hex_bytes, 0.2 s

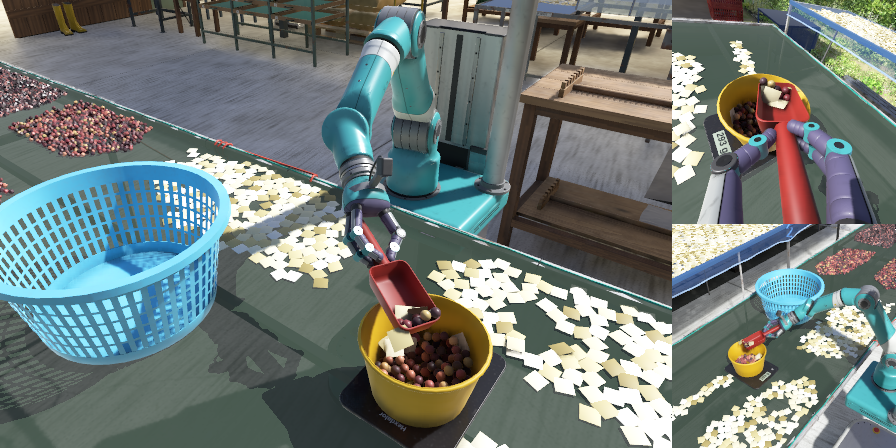R 58 427 563, 20 47 -86, -91 -25 -34, 11, tips 0 -13 121, 10 10 122, -10 15 122. Camera 608, -1 55 83, 100 2 0

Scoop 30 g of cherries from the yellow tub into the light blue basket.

7DF9C475C6C0788783FFF800800800800800800800800800
